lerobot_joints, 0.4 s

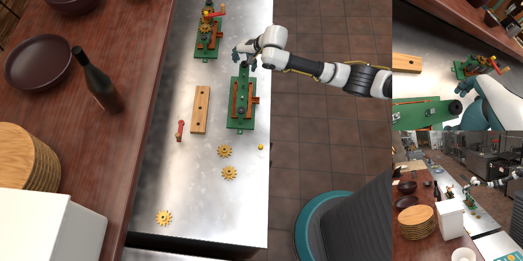R joints 32 42 72 16 -76 32, 516 -611 128, -1 0 -100, 70 -71 0, 65, tips 15 7 124, 24 87 125, 7 87 126, -10 40 66, -21 39 59. Torso joints 410. Base. Camera 641 140 1078, 8 -45 -89, -99 4 -11
{"j1.pos": 32.2, "j2.pos": 41.9, "j3.pos": 71.5, "j4.pos": 16.4, "j5.pos": -76.2, "j6.pos": 31.9, "grip.pos": 68, "thumb_x.pos": 14.9, "thumb_y.pos": 6.5, "thumb_z.pos": 124.4, "index_x.pos": 23.8, "index_y.pos": 86.6, "index_z.pos": 125.4, "middle_x.pos": 6.7, "middle_y.pos": 86.7, "middle_z.pos": 125.5, "ring_x.pos": -9.9, "ring_y.pos": 40.1, "ring_z.pos": 65.8, "little_x.pos": -21.4, "little_y.pos": 38.8, "little_z.pos": 59.2, "t1.pos": 410.3, "forward.pos": 0.0, "left.pos": 0.0, "turn_left.pos": 0.0}

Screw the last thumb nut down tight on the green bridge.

{"j1.pos": 35.3, "j2.pos": 46.2, "j3.pos": 65.6, "j4.pos": 36.4, "j5.pos": -69.6, "j6.pos": 2.2, "grip.pos": 67, "thumb_x.pos": 14.9, "thumb_y.pos": 7.2, "thumb_z.pos": 124.5, "index_x.pos": 23.8, "index_y.pos": 86.5, "index_z.pos": 125.5, "middle_x.pos": 6.6, "middle_y.pos": 86.6, "middle_z.pos": 125.6, "ring_x.pos": -9.9, "ring_y.pos": 40.0, "ring_z.pos": 65.7, "little_x.pos": -21.0, "little_y.pos": 38.8, "little_z.pos": 58.7, "t1.pos": 410.3, "forward.pos": 0.0, "left.pos": 0.0, "turn_left.pos": 0.0}
